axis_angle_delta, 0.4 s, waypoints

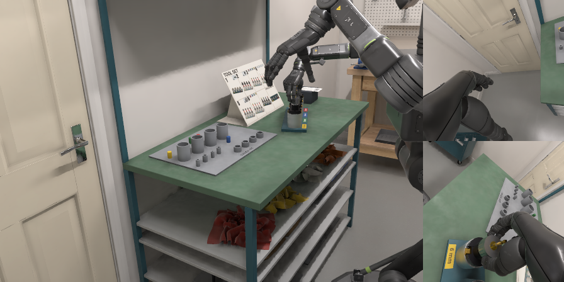R 412 -467 154, 0 0 -100, 44 90 0, 35, tips 16 20 125, 24 70 126, 7 71 125, -10 42 56, -22 42 51. L 406 291 423, 0 0 -100, -97 -25 0, 96, tips 15 12 123, 21 -106 124, 4 -106 125, -13 -107 122, -28 -104 102. Base. Camera 362 1362 668, 23 -90 -37, -97 -23 -5

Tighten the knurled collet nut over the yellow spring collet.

right position: 0.0 0.0 -0.1; rotation: -0.01 0.01 1.00 30.1; gripper: 3.9; thumb: 0.0 -0.1 0.0; index: 0.0 0.1 0.0; middle: 0.0 0.3 0.0; ring: 0.0 0.0 0.0; little: 0.0 0.0 0.0
left position: 0.0 0.0 0.0
base: 0.0 0.0 0.0
